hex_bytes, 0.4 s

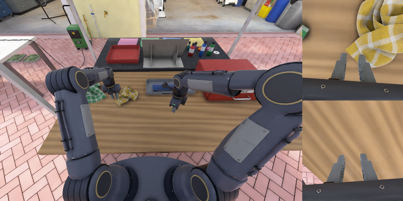R 142 551 376, 0 100 1, 50 -1 87, 29. L -270 641 538, 0 100 0, 100 0 -6, 22. Base. Head 0 52. Camera 693, 0 78 62, 100 0 0

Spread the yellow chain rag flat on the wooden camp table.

800800800800800800BC380980C8C180E7FE7F2CD0800800800800800
